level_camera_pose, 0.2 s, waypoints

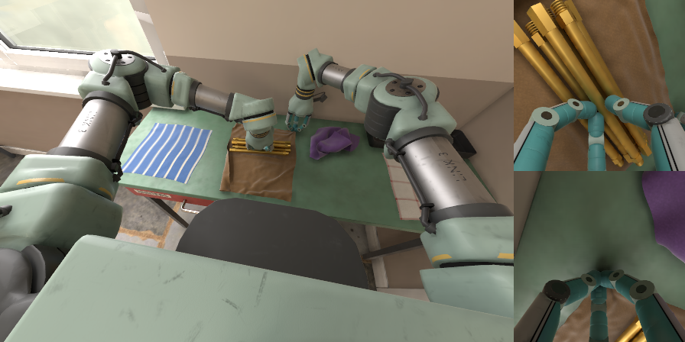R 157 484 538, 0 100 3, -15 3 -99, 0, tips 0 -5 148, 5 4 147, -9 4 148. L 14 472 435, 4 90 43, 9 -44 90, 9, tips 0 16 147, 6 -8 144, -7 -8 144. Base. Head 10 56. Camera 1243, 0 83 56, 100 0 0
R539621384500600503485503401000t500500500i500500500m500500500 L503618359504590543509456590009t500500500i500500500m500500500 B500500500 E500500

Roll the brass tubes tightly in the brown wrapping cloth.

R539621384500600503485503401049t500532475i465478463m538478463 L503618359504590543509457590000t500493497i500504499m499504499
